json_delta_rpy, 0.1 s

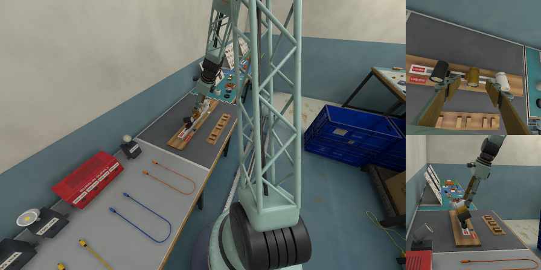R 798 -271 174, 39 3 -92, 51 -84 19, 80. Base. Head -32 45. Camera 49 167 716, 60 -38 -70, -53 -85 0

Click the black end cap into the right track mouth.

{"arm": {"position": {"x": 4.3, "y": -0.3, "z": -9.9}}}
